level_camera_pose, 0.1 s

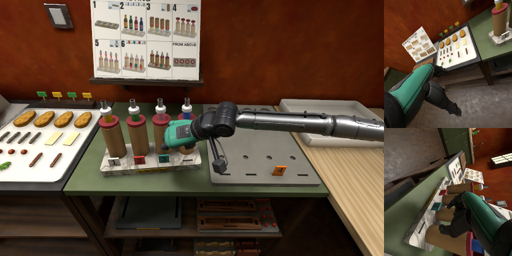R -32 416 424, -7 84 54, -99 -1 -11, 32, tips 15 15 124, 15 78 125, 7 44 69, -10 41 60, -22 41 55. L -486 295 137, 0 100 0, 37 0 -93, 96, tips 15 12 123, 21 -106 124, 4 -106 125, -13 -107 122, -28 -104 102. Base. Head -22 33. Camera 536, 2 62 78, 100 -4 0
R492604356493584554401499489032t500500500i500500500m500500500r500500500l500500500 L379574284500600500537500407096t500500500i500500500m500500500r500500500l500500500 B500500500 E500500

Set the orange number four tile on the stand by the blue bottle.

R504597354494586551400498490032t500499500m500500504r500499505l501499503 E501499
